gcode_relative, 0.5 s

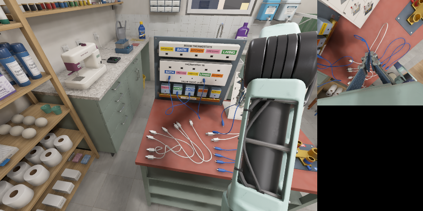R 580 -161 232, 0 0 -100, -58 -81 0, 3. Base. Camera 3 149 636, 76 13 -64, 17 -99 0

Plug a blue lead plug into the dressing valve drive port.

G91 G1 X-24.2 Y-69.4 Z-68.3 A0.0 B0.0 C0.0 S0.0
